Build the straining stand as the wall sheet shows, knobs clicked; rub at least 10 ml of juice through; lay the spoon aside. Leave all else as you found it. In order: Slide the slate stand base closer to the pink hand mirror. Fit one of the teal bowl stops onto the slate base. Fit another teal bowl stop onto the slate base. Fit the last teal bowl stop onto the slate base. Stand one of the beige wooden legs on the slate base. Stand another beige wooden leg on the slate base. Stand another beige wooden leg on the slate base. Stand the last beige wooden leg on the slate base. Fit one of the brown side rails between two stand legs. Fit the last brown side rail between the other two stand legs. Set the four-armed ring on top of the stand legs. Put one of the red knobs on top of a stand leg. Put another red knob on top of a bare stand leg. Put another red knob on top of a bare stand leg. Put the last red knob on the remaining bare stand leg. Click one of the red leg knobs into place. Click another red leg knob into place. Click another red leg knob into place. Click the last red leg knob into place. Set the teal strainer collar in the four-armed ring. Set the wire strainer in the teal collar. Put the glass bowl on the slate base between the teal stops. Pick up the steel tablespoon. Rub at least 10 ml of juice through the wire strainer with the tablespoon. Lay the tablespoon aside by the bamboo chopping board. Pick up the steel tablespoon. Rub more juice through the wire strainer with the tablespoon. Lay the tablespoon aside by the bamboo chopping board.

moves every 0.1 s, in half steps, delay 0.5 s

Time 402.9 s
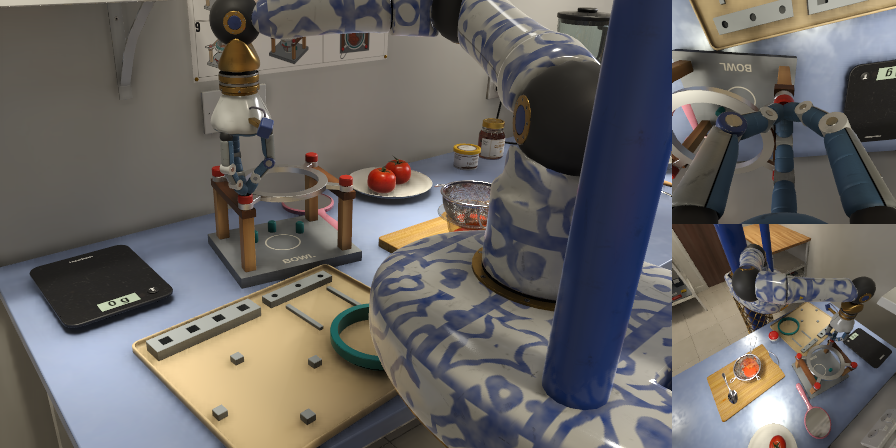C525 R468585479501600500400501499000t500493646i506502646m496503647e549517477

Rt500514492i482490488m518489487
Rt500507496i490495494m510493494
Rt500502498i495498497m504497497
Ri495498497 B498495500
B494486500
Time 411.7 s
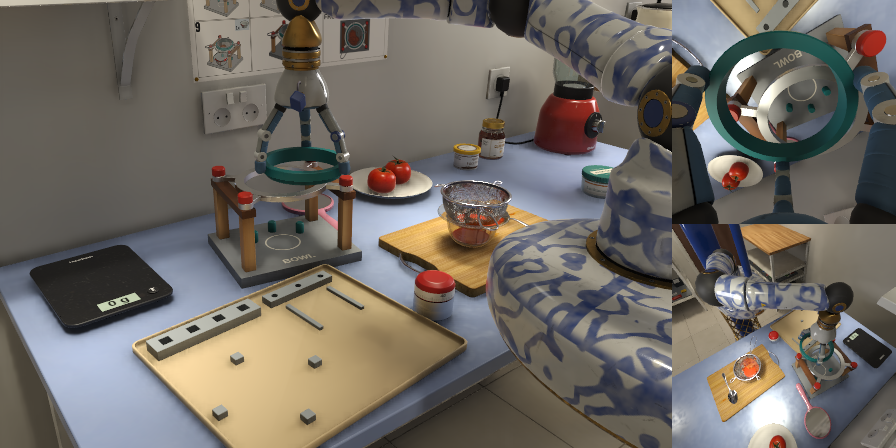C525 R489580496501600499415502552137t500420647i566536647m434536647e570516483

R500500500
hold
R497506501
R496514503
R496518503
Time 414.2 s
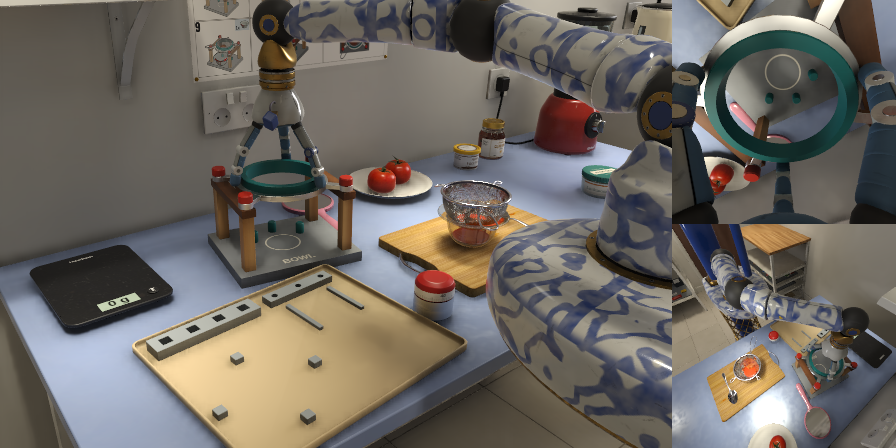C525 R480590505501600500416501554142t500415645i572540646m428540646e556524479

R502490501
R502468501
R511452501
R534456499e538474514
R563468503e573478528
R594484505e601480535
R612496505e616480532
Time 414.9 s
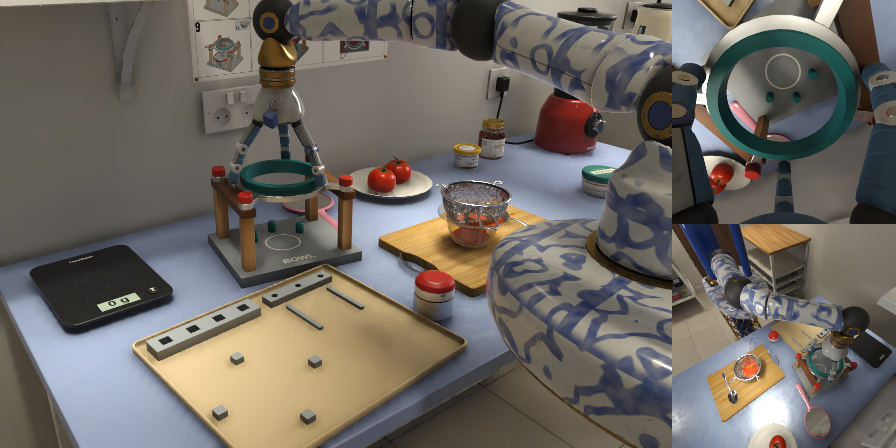C525 R480588505501600500416501554142t500416645i573542645m427542645e556524479

R619500504498498499500e622486524
R621498505e619486513
R620498507e615486502
R621500505e615490495
R621506505498498499500e612492487
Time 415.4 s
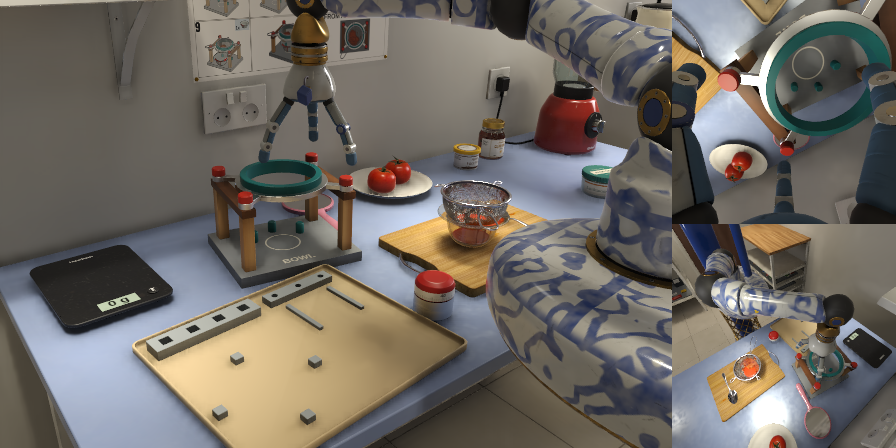C525 R497580506501600501416500554142t500416645i573542645m427542645e571517484

R620512507e608500481
R617520508e602506475
R613528508e595510472
R606536507e588514468
R594536505e573518470
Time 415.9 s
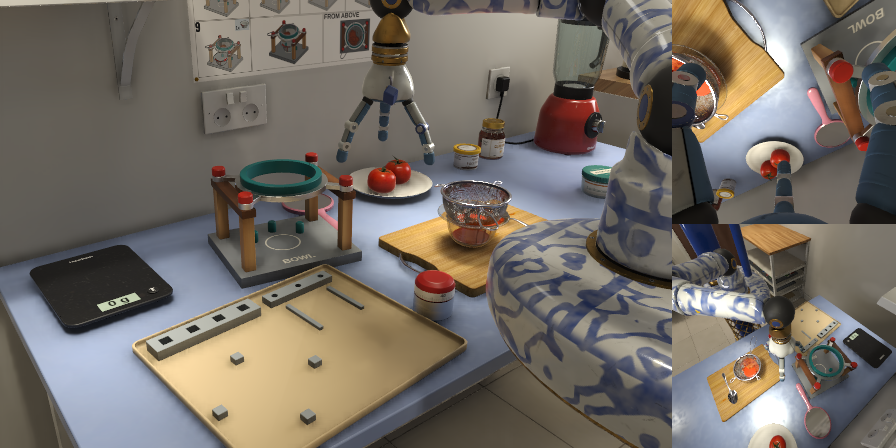C525 R529580507500600500415500553142t500416645i573542645m427542645e604513486

R572530505e553516475
R546522503e533510483
R521510502
hold
hold
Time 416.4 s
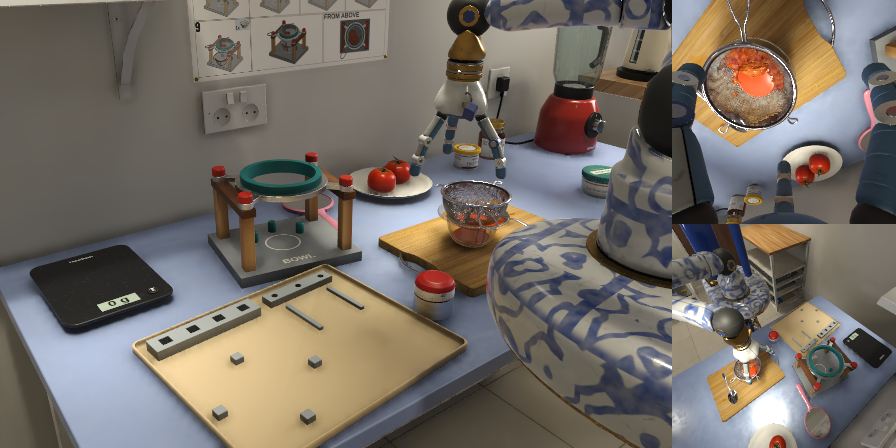C525 R560587508500600500415500552142t500416645i573542645m427542645e632514479

R498520499501506498500
R500540500500510500500
R500542500500508500500
R500534500e500520504
R500518500e501516503
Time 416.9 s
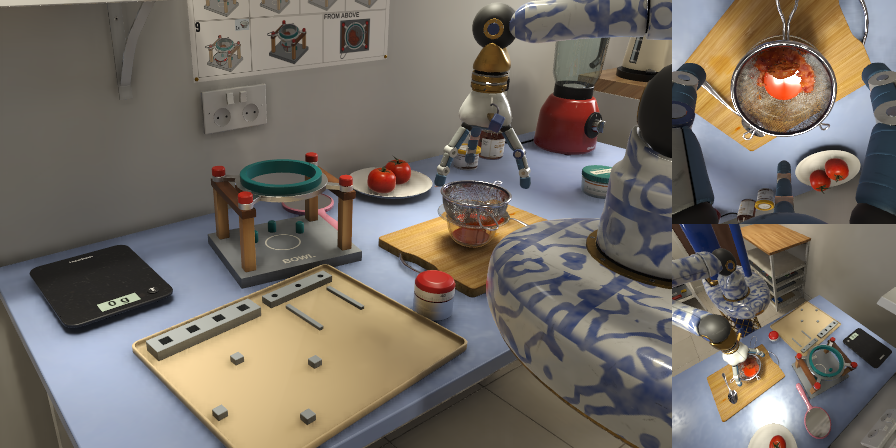C525 R569591509500600499415501552142t500416645i573542645m427542645e641517474

R500504500
hold
hold
R500500500t500506501i498499501m502499501
Rt500511501i493496501m507496501
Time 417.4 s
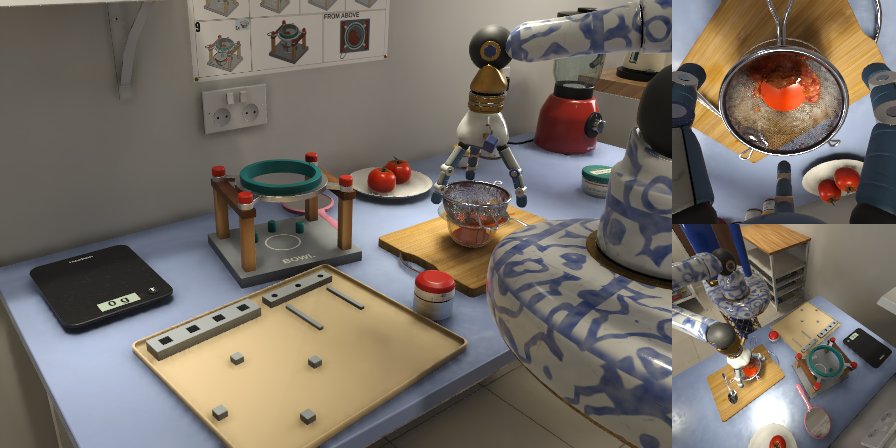C525 R569600509501600499418501557142t500416645i573542645m427542645e640521476

Rt500514501i490495501m510494501
Rt500511500i490495500m510494500
Rt500506500i493496500m507496500
Rt500498502i495497502m504497502
Rt500504503i489493504m511493504
Rt500513503i480489504m520489504
R500496500t500515502i479488502m521488502
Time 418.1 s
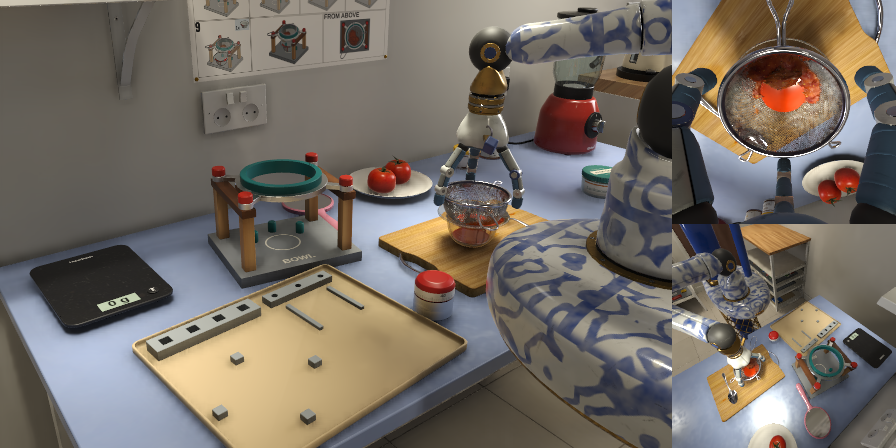C525 R569600509501600500418501557135t500427646i566538647m434538647e640521476

R500474500
R498448499
R489432499m520490502e493468496
R475424501e480470503
R448418501e458462512
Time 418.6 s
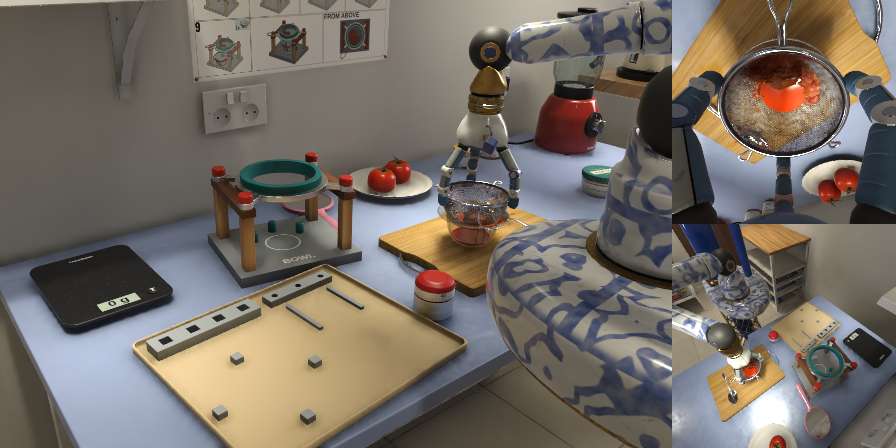C525 R568600509501600500418501557121t500431648i560534648m441534648e640521476

R422414499e434458520
R400430499500506500500e415466526
R386450499500510500500e400476530
R380470498500512500500e392488528
R376484498500512500500e385496523
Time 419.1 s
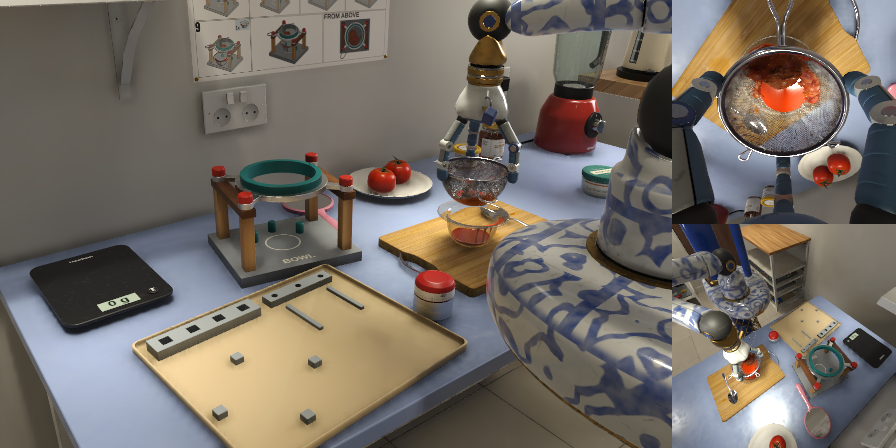C525 R566586509501600500418501557120t500431648i559533648m441533648e639514475

R374492497502512501500e385504516
R374496497502510501500e382508508
R375500495502508501500e380512498
R377504491502506501500e380516489
R378506488e378520479
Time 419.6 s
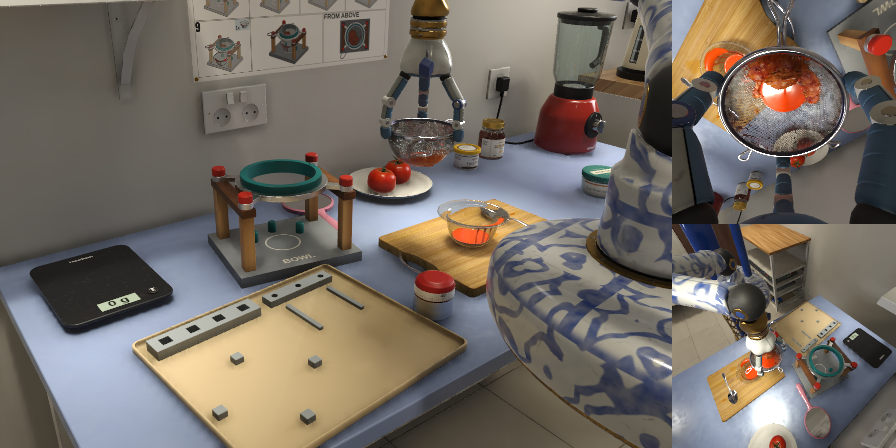C525 R538569509502600499422502562120t500431648i559533648m441533648e614506482

R386506487e386522469
R409508490
R437506493
R468504497
hold
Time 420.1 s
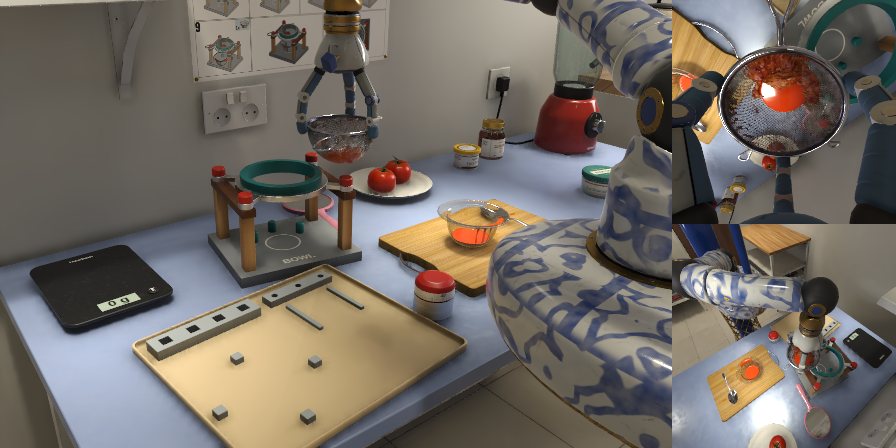C525 R504568508502600499428502569120t500431648i559533648m441533648e580509484

hold
hold
hold
hold
R499520502498502504500
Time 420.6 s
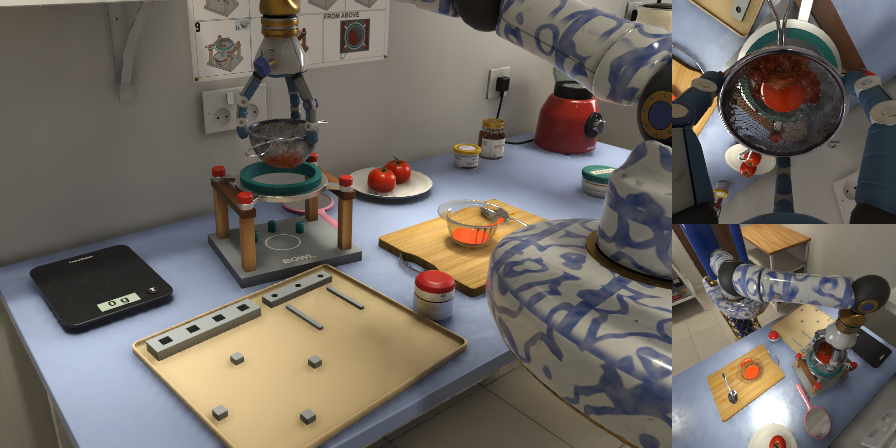C525 R482569505502600499428502569120t500431648i559533648m441533648e556513476

R497542501497502505500
R496550500497500505500
R496548500496500504500
R497538501496500504500e506528510
R500530500
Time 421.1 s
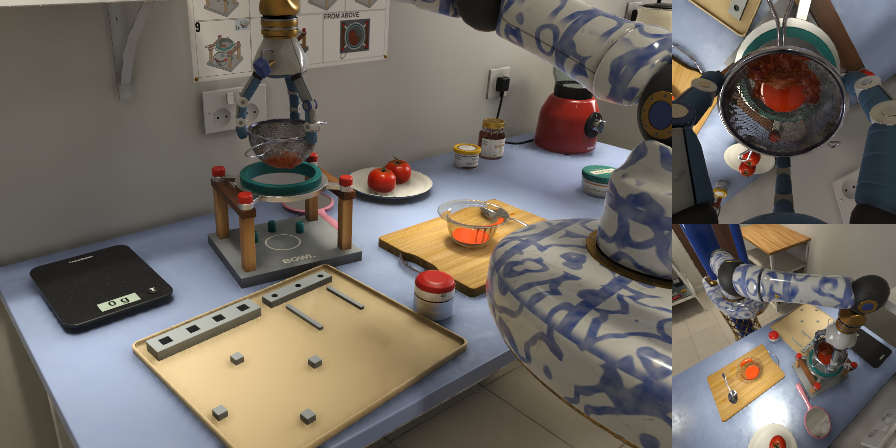C525 R482570505501600500428501569120t500431648i559533648m441533648e557513476

R500524500
R500520500
R500510500
hold
hold
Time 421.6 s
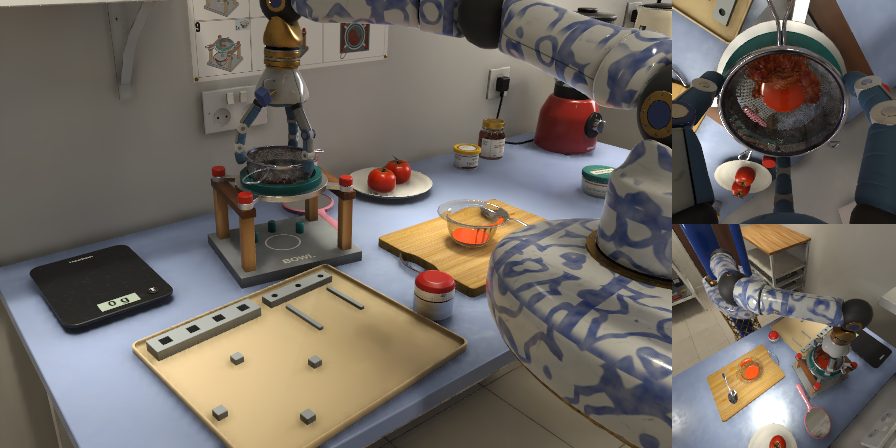C525 R481582505497600496428500569120t500431648i559533648m441533648e559520479

R500502500t500513502i480490502
Rt500509502i485493502m515492502
Rt500502501i495498502m505498502
Rt500493500i505504501m495504501
Rt500490498i510507498m493505499
Rt500492499i509506498m491506498
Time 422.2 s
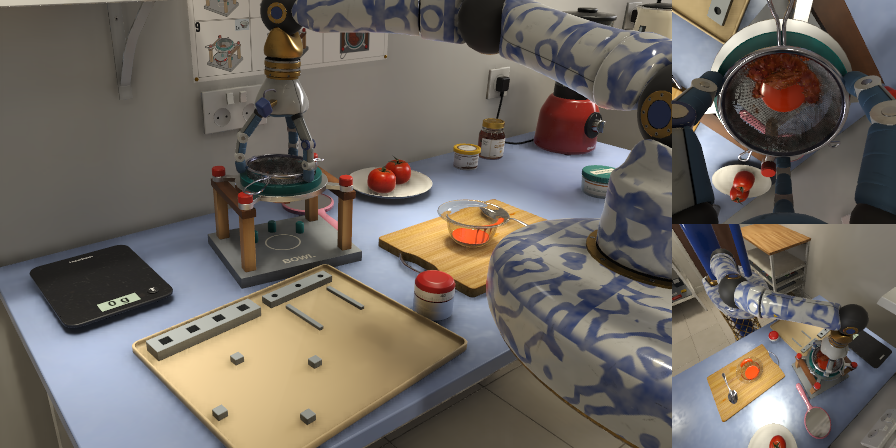C525 R481586505497600497428500569120t500431648i559533648m441533648e559521480

Rt500494499i507504498m491506498
Rt500496499m491505497
hold
R500494500t500503500i498499500m502499500
R504472500i496498502m504498502
R512452499502500501500t500509503i489493504m512493505
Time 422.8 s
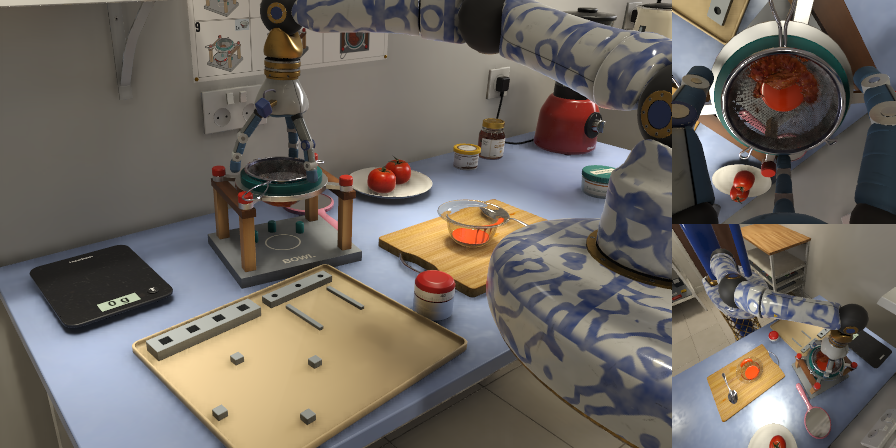C525 R481586505497600497428500569141t500420648i569540647m434538648e559521480

R540458500505504503500t500501500i499499500m501499500e554472518
R573478501507508504500t500505501i494496502m507496502
R603492500510510507500t500510502i486492503m514492503
R619498500512510508500t500498499i502501499m498501499e644466521
R628502500511512505500t500503500i496498500m504498500e644474508
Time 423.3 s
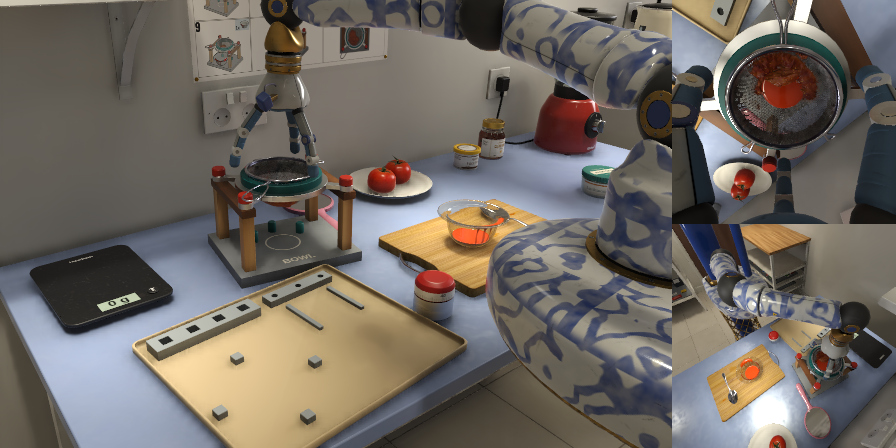C525 R481582505497600497428500569142t500421647i568540648m431540647e559520480

R628504500511512505500t500493497i510506496m490506496e640476494
R626506499510512507500t500495498e637476482
R626506499512514508500e632480470
R624516498514514507500e628486459
R623528497514514507500e621494451
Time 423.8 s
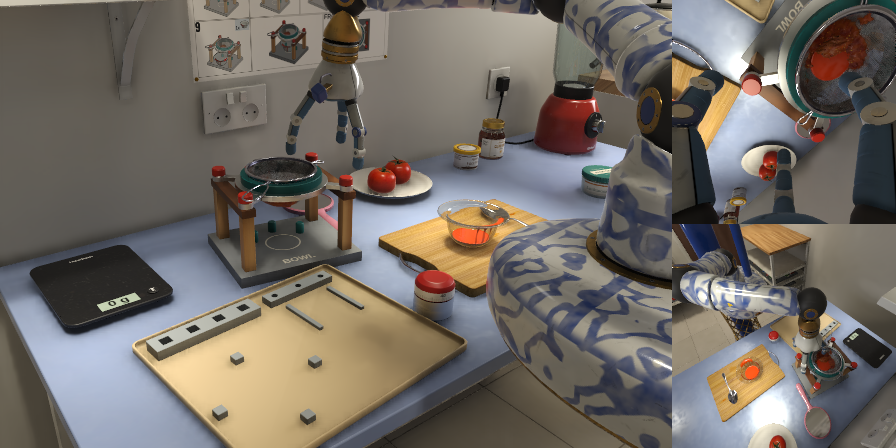C525 R506578505491599507434489574124t500427649i560534650m440534650e587511485

R615542498512514506500e610508450
R608554499511512505500e599522451
R598566498509510505500
R584572498509510505500
R564562498509508505500
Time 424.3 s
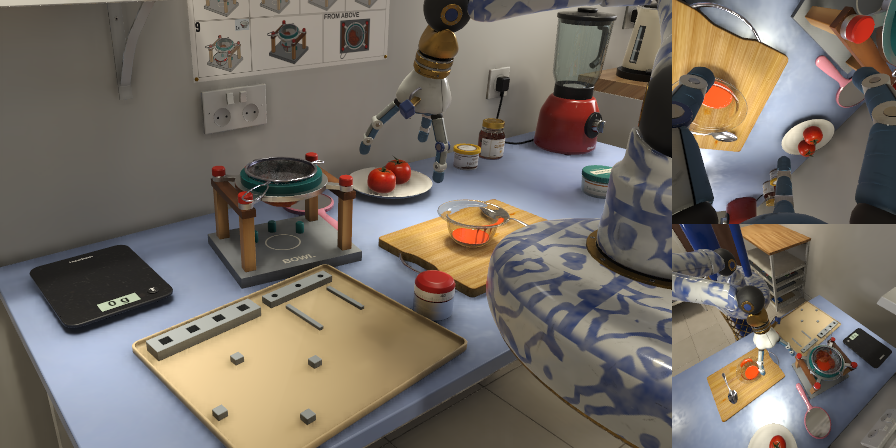C525 R540581505485596522445474579139t500422647i567539647m433539647e624505479

R544546498507506504500
R523524498
R507508499
Re502506501
hold
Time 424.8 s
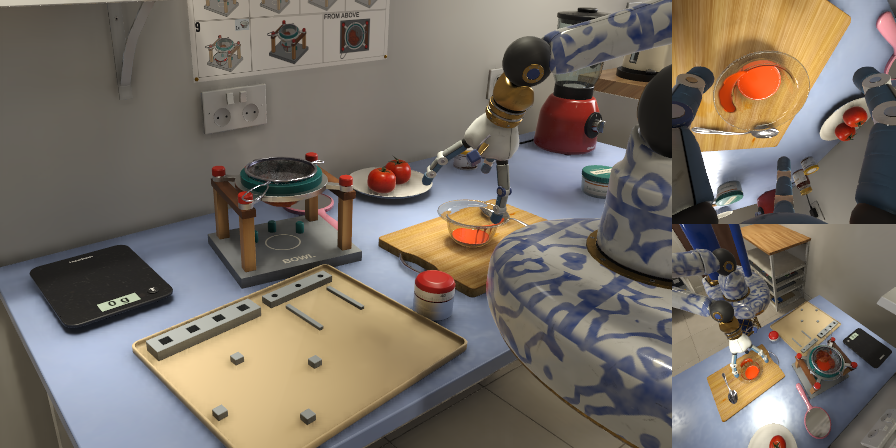C525 R567598504482593533456462581139t500422647i567539647m433539647e650511465

hold
R495524509
R493548519
R489552521
R491542518
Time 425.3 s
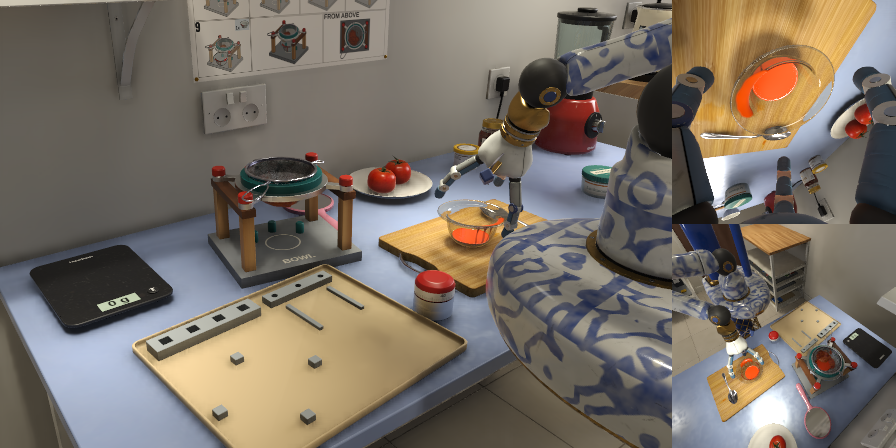C525 R571602504482592536458460581139t500422647i567539647m433539647e655515462

R495524509
hold
hold
hold
Rt500506500i496498500m504498500
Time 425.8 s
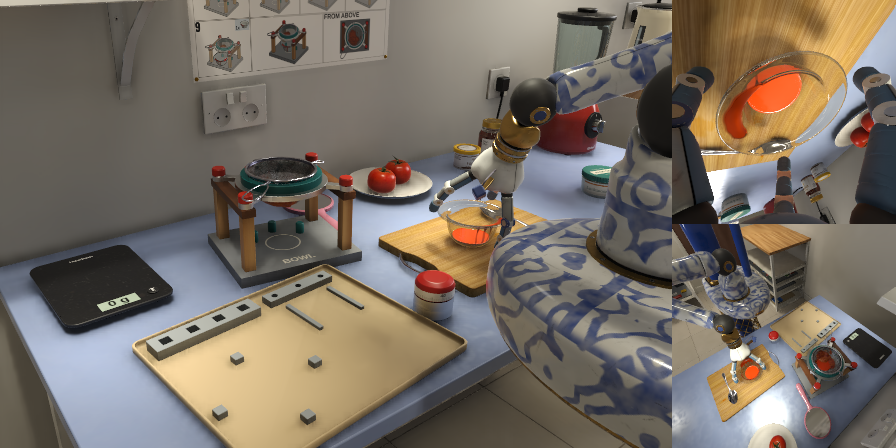C525 R569612508482592536458460581139t500422647i567539647m433539647e653521466

Rt500512500i491495500m509495500
Rt500512500i491495500m509495500
Rt500508500i502501500m509495500
R500500500t500505500i504503500m498502500
Rt500504500
Rt500496500i497499500m503499500
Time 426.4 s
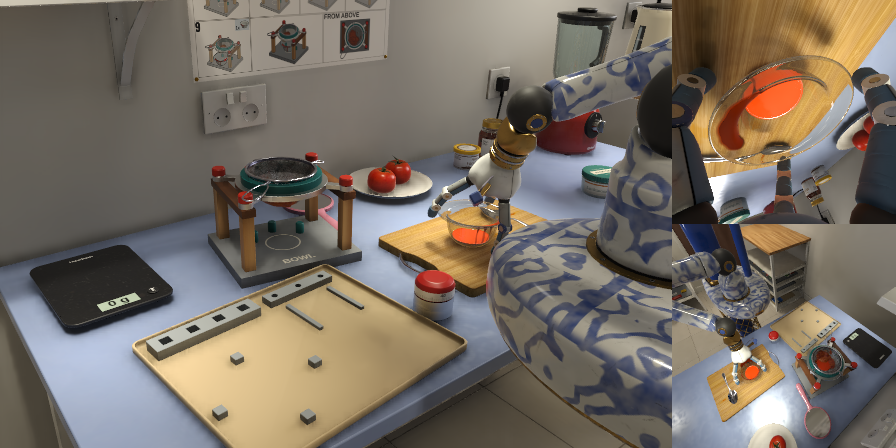C525 R569614508482592536458460581133t500426647i565537647m435537647e652524467

Rt500499501i488493502m513492501
Rt500497500i499499500m500499500
Rt500502500i502501500m498501500
Rt500501499
hold
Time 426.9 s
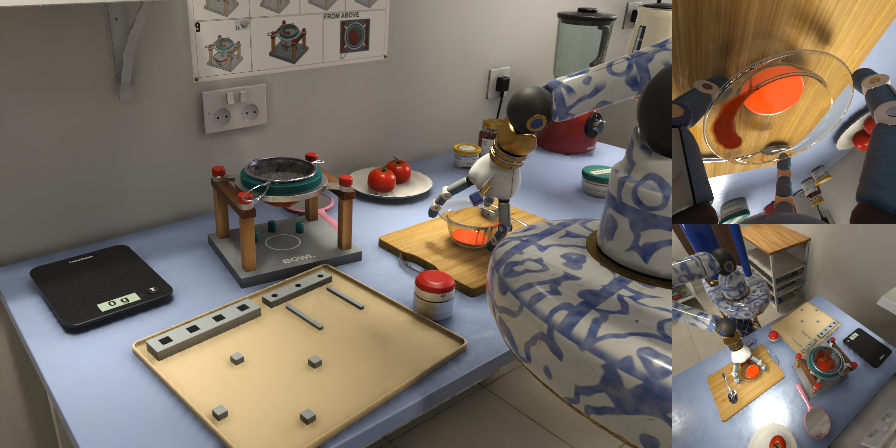C525 R569614508482592536458460581123t500438647i565538647m438536647e652524467

Rt500501500
Rt500502500
Rt500501500
Ri501501500
hold
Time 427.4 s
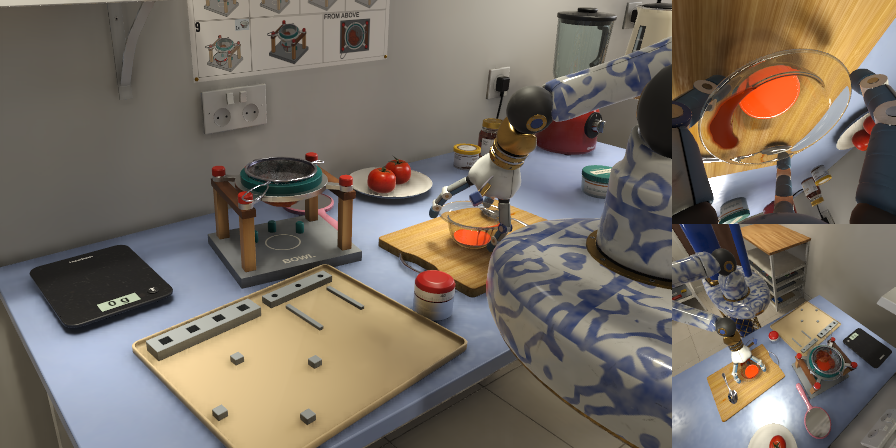C525 R569614508482592536458460581121t500437647i564537647m441534647e652524467

hold
Rt500498500
Rt500502501i491495502m508496501
Rt500498500i499499500m501500500
Rt500500499i496498499m499501499
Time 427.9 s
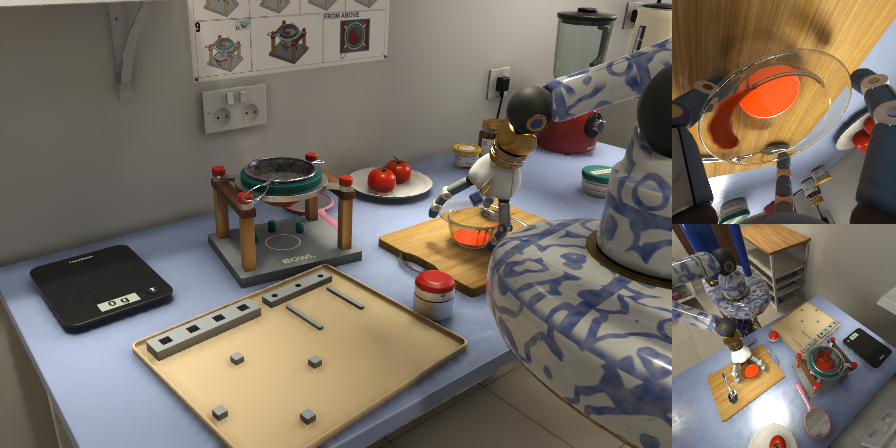C525 R569614508482592536458460581121t500438647i565537647m441534647e652524467

Ri503502499
Rt500501500
Rt500501501
Rt500502501
Rt500501500
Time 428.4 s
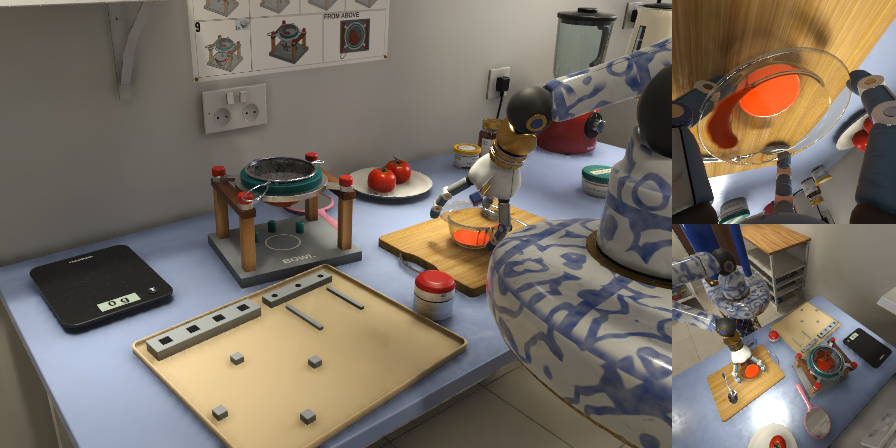C525 R569614508482592536458460581118t500437647i562536648m443533647e652524467

hold
hold
Rt500499500
Rt500496500i498499500m502499500
Rt500503501i489494503m512493502
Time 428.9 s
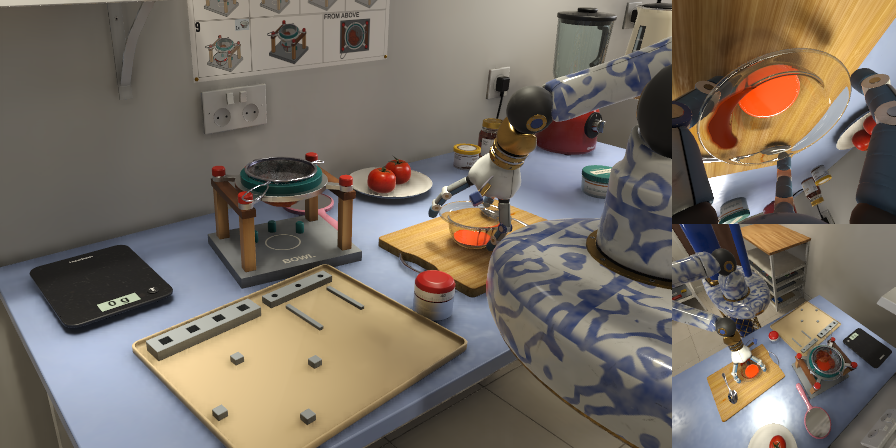C525 R569614508482592536458460581120t500439647i565537647m441534646e652524467

Rt500498500i499499500m502499500
Rt500501500i502501499m499500500
Rt500501500i494497501m507496500
Rt500510501i483491503m517490501
Rt500516500i475486502m525486499
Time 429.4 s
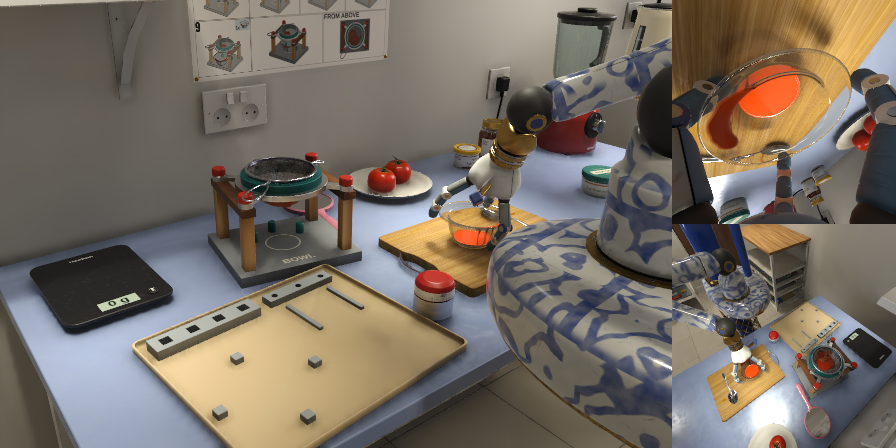C525 R569614508482592536458460581119t500437647i564537647m442533646e652524467

Rm523487499
R500492500e501500498
R500478500e503490495
R500468500e504480493
R500466500
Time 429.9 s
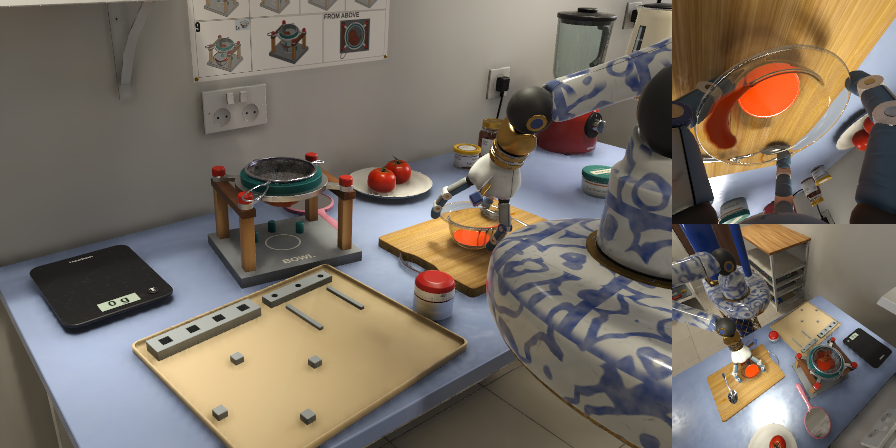C525 R569614508482592536458460581112t500439647i560534648m446531647e652524467

R500474500
hold
hold
hold
R473498482
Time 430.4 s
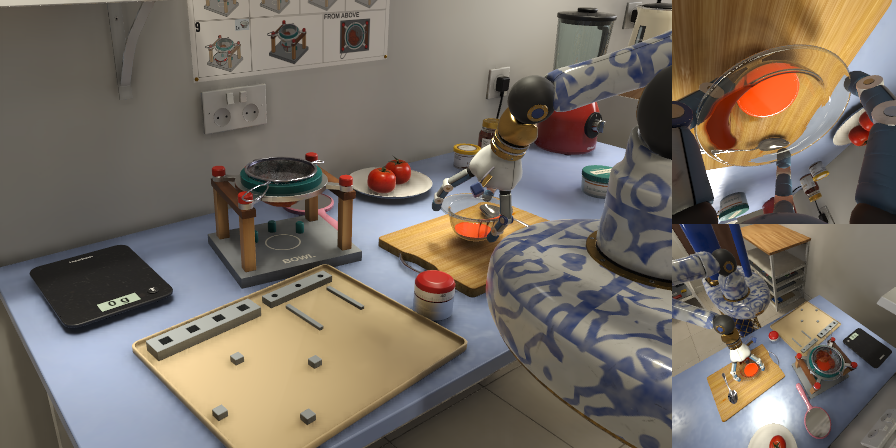C525 R569609509482592536458460581111t500440647i560534648m446530647e653522466

R445496463
R430494453502500501500e452514541
R423494448e441520546
R420496446502500501500e426518550
R418496445502500501500e417516548
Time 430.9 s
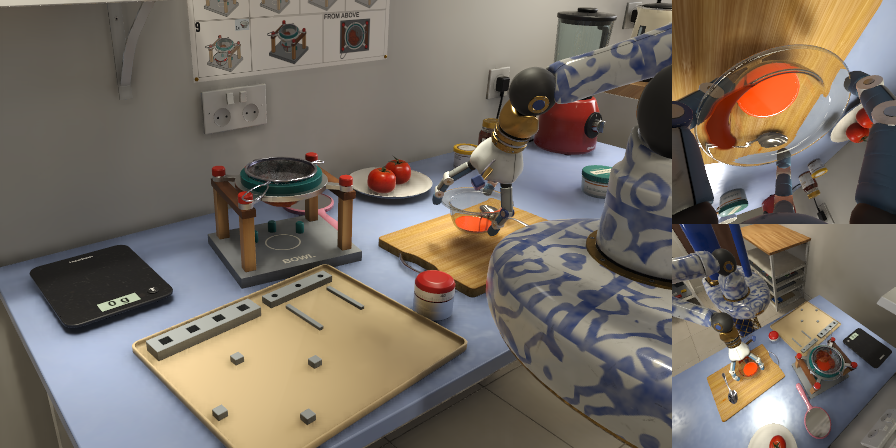C525 R568607508482592536458460581111t500440647i560534648m446530647e653519466

R418498445502500501500e412516545
R418500445501500503500e401518540
R416500449503500504500e398520534
R416502449504498502500e394522527
R416506449504498502500e392522519
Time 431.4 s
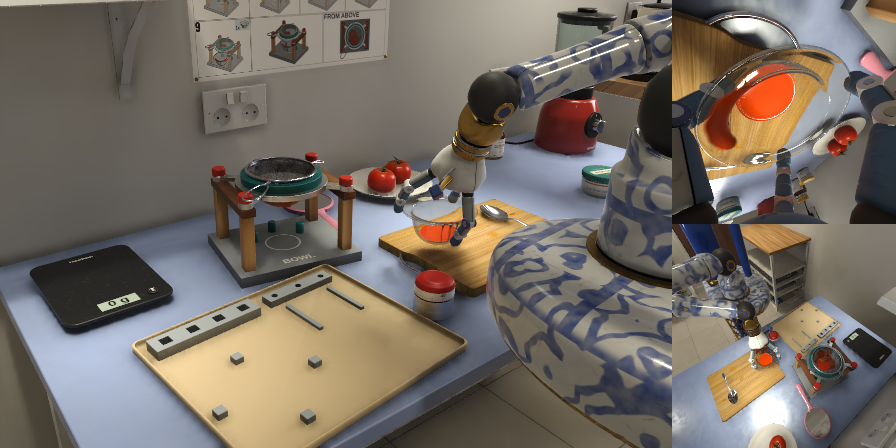C525 R548605495482591538458458581111t500440647i560534648m446530647e638523477

R417508451504500504500i478487501m523489499e392522510
R416508453504500504500e392524501
R417510456505500503500e393520495
R430508460504498502500e411520491
R448506469503498504500
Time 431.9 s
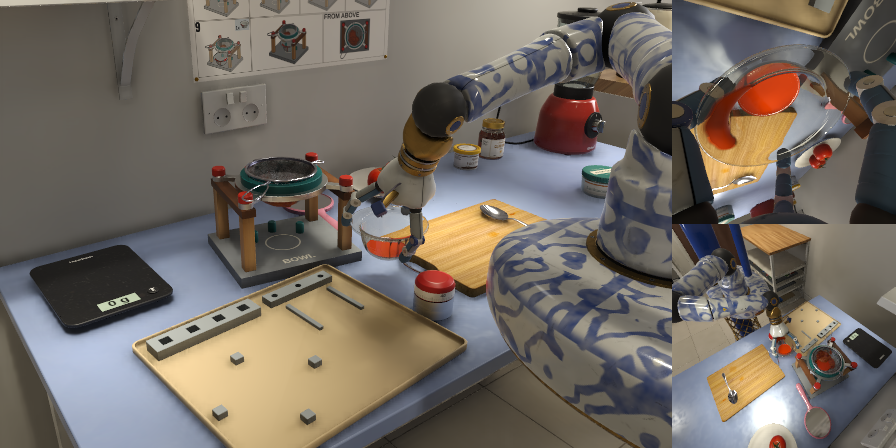C525 R524606481480589540459455579111t500440647i560534648m446530647e611528488

R472506484
hold
Ri477488502m521487500
R502498501500500500500
R498498504
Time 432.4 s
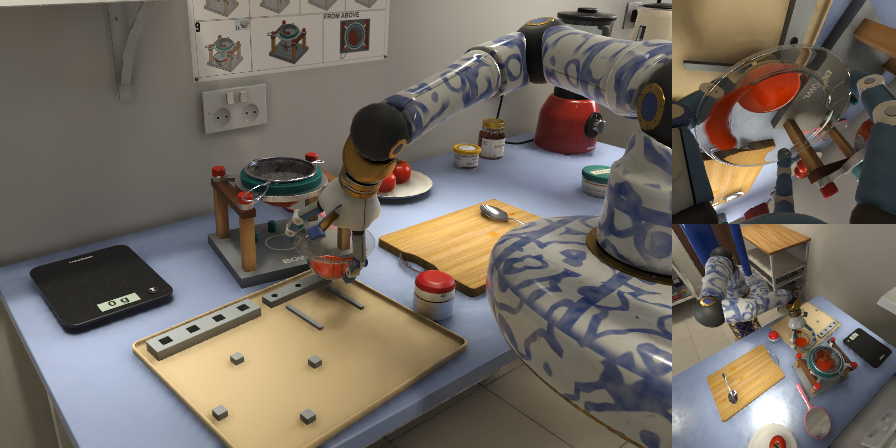C525 R503608469478587544460451577111t500440647i561534647m447531647e582534488

R490502520
R484506537
R479508546
R477508546
R479506541e498504499
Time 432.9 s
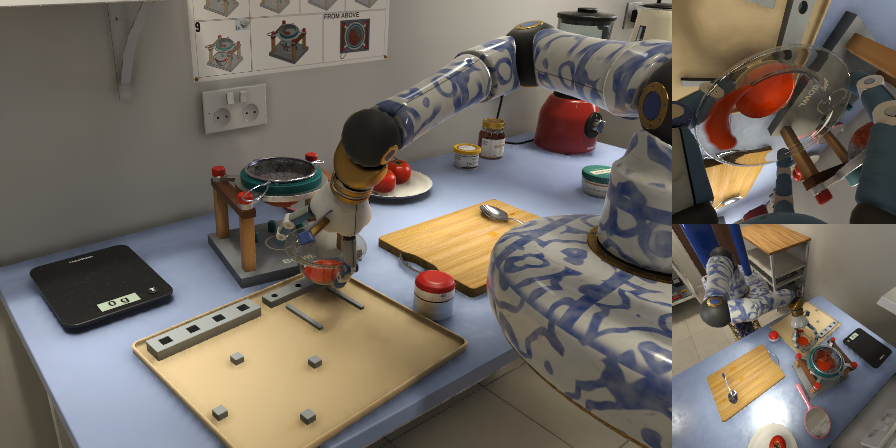C525 R500609468478587545460450577111t500440647i560534647m447530647e578535488

R482502536
R482500536
R483500534
R486504527
R491504518e496510498
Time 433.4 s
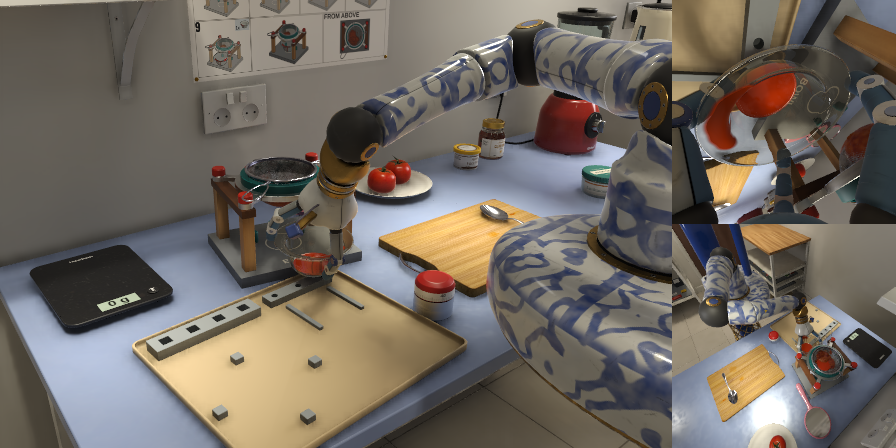C525 R495611479478587544460450577111t500440647i560534647m447530647e578535488

R495502509
R499500502
hold
hold
hold
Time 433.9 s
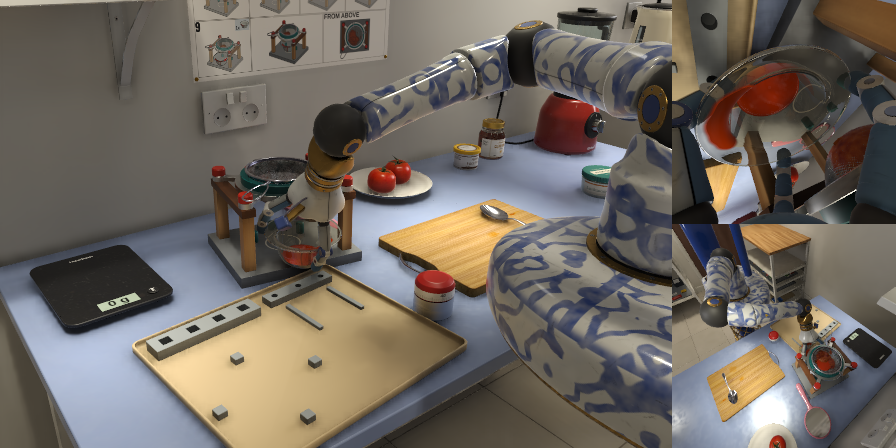C525 R491612487478587544460450577111t500440647i560534647m447530647e578535488

Rt500494500i499500501m496503500
Ri497498503m495503500
Rt500493500m494504500
Rt500494499m494503499
Rt500496500i500499501m496502500
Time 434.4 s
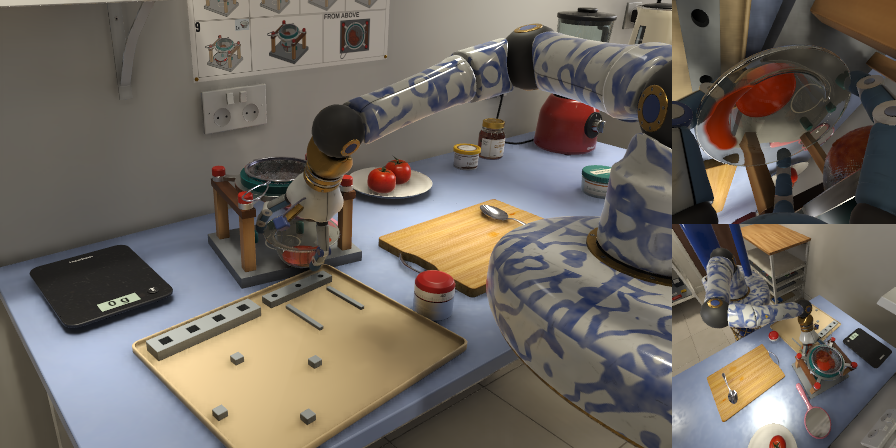C525 R491613488478587544460450577111t500440647i560534647m447530647e578536488

Rt500497500i504501500m497502500
Rt500499500i508504498
R500500500i508505497m498502500
Ri506505497m497502500
Rt500499500
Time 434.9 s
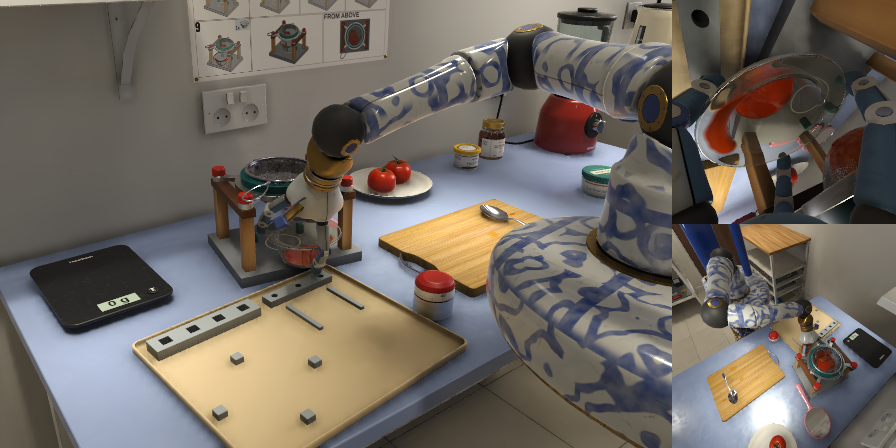C525 R490613488478587544460450577121t500432646i559533650m439535647e578536488

hold
hold
R506494488511500505500
R514488473521500511500
R521482463525500513500
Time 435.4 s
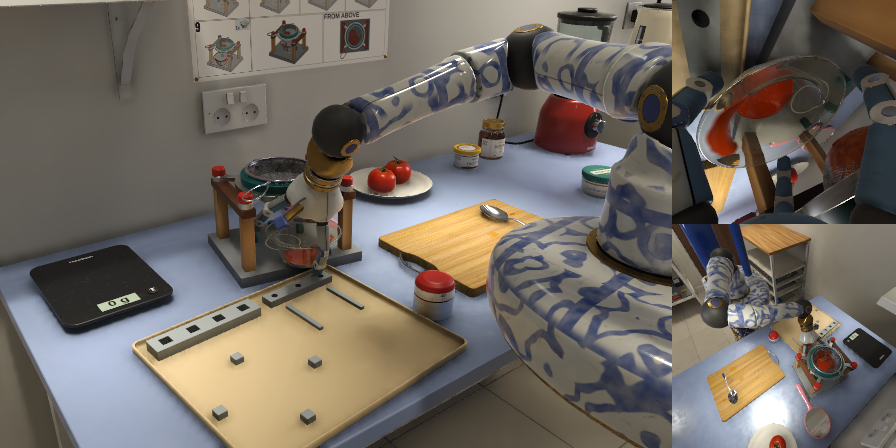C525 R490613488478587544460450577133t500430646i568539647m435538647e578536488

R522478457523500512500
R523478455514502507500e490502497
R522480457
R513488475
R504496493
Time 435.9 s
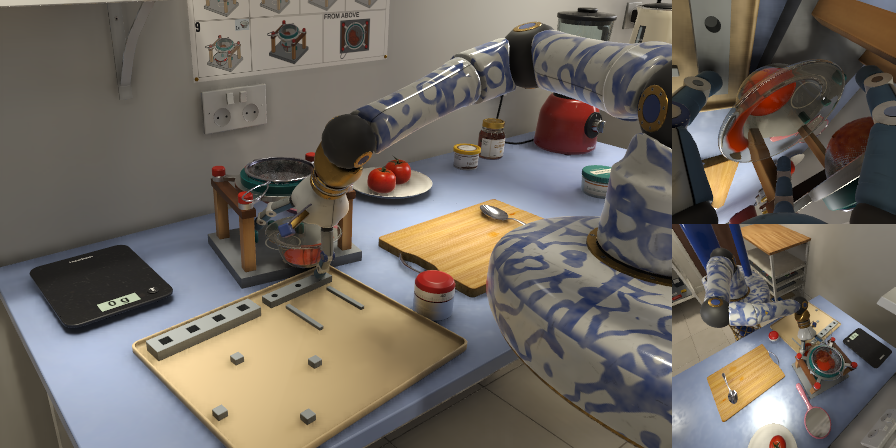C525 R492611484473580553463440571135t500429647i569540647m434538647e577535488

hold
hold
R505504489t500504500i495497500m504497500
R508508479t500510500i490495500m509495500
R509508478i490494500m510495500
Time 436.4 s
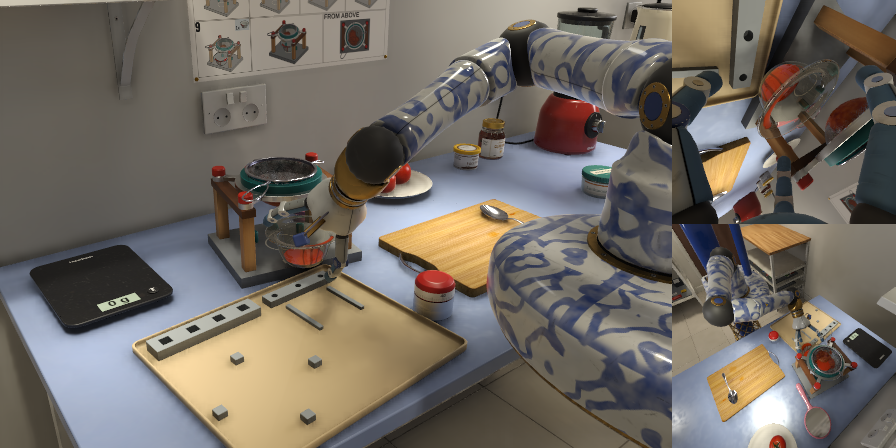C525 R497606475470574560466433566135t500429647i569540647m434538647e575535487

R511508479i491495500m509495500
R510508476t500503500i491494500m510494500
R510510476t500502500i490494500m510494500
R510510476t500504500i491495500m509494500
R509508478t500506500i492495500m504498500
R505508489t500507500i496498500m503498500
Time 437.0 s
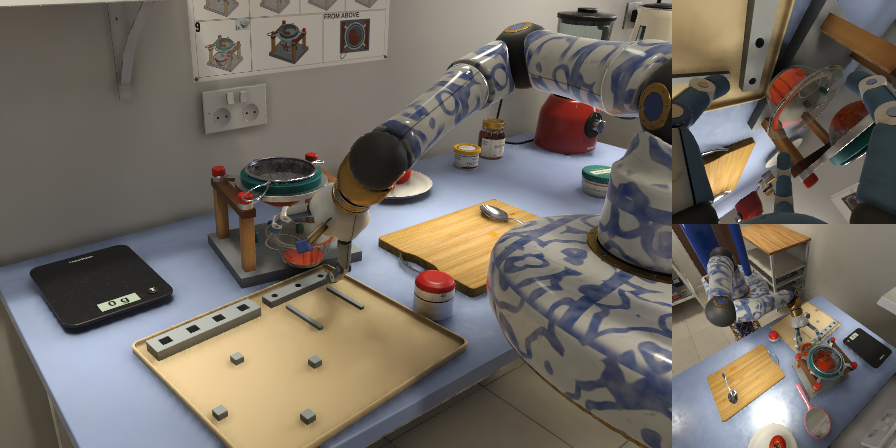C525 R498607472470574560466433566116t500437647i560535647m442534647e574536487

R501510498t500500501i499500500m501500500
R498510504t500501500i494497499m508495499
R495508509t500499500i498499500m501499500e504510500
R491504518t500504500
R487500525t500502500i498499500m501500500
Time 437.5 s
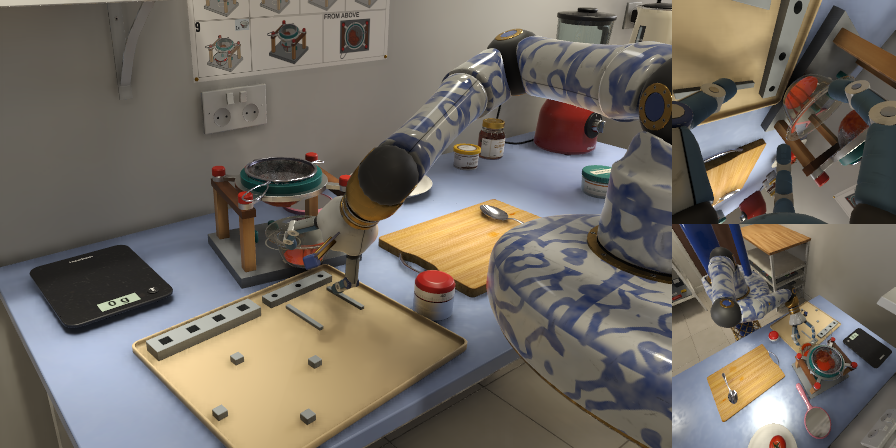C525 R501610465470574560466433566092t500443647i547527647m455526647e571538486

R486500529t500508499i489494498m510495498
R485500530t500500499i500500499m500501500
R484500532t500501500i504502500m497503500
R484498532i507504501m494504501
R484498532m496503500
